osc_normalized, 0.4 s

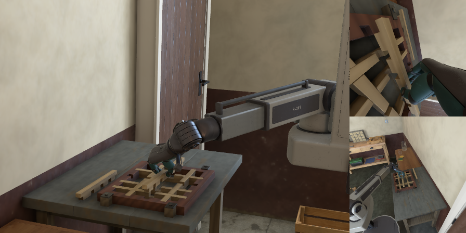R 498 462 62, 3 -59 -80, 100 4 1, 13, tips 15 33 122, 23 61 122, 7 60 123, -8 29 64, -17 31 56. Base. Camera -91 1948 614, 34 -91 -22, -93 -36 3

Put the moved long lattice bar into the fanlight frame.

[0.001, 0.000, -0.012, -0.009, -0.006, 0.014, 1.00, 0.000, 0.000, 0.000, 0.000, 0.000, 0.000, 0.000, 0.000, 0.000, 0.000, 0.000, 0.000, 0.000, 0.000, 0.000, 0.000, 0.000, 0.000]
